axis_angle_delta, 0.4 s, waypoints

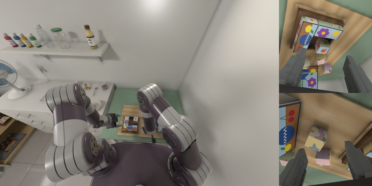R 321 -42 108, 42 0 -91, -49 84 -23, 66. L 320 194 181, 41 -35 -84, 90 28 33, 66. Base. Camera 19 8 876, 65 5 -75, 8 -100 0

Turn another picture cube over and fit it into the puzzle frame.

right position: 0.4 -1.1 -0.2; rotation: 0.40 -0.05 -0.91 36.1
base: 0.0 0.0 0.0
